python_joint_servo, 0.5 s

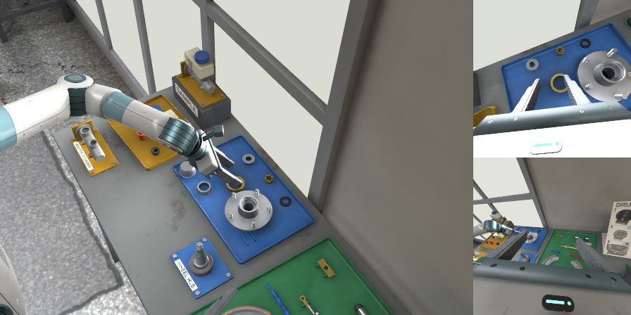R joints 23 52 34 140 -94 94 37, 485 -371 351, 79 44 -43, 30 -89 -35, 128. L joints 66 35 -75 104 -137 75 55, 728 141 40, 56 -11 -82, -20 -98 0, 62. Torso joints 696. Camera 301 -598 1130, 33 55 -77, 87 -50 1
right.servo_j([0.410, 0.911, 0.587, 2.449, -1.632, 1.635, 0.645])
right.gripper.move(0.128)
left.servo_j([1.160, 0.618, -1.303, 1.811, -2.383, 1.309, 0.968])
left.gripper.move(0.062)
torso.move(0.696)

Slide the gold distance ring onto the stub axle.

right.servo_j([0.409, 0.911, 0.588, 2.449, -1.632, 1.635, 0.644])
left.servo_j([1.143, 0.604, -1.316, 1.785, -2.365, 1.230, 0.869])
